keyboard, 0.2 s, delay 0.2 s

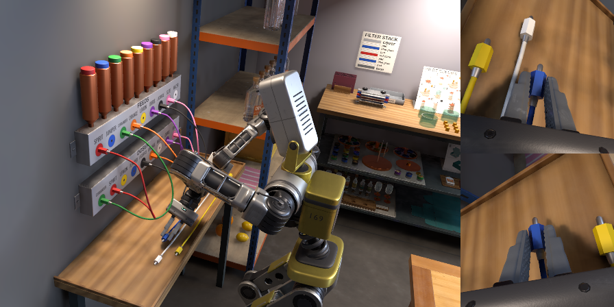R 43 997 1769, -2 60 80, 89 38 -27, 17. L -130 996 1239, -47 60 -65, -88 -40 28, 17. Base. Camera 1038, 4 46 89, 100 -10 0

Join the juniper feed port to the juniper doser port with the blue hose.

R> d27 r3 s13 e1 j1 x17 L> d34 r19 s16 k1 e3 j5 x17
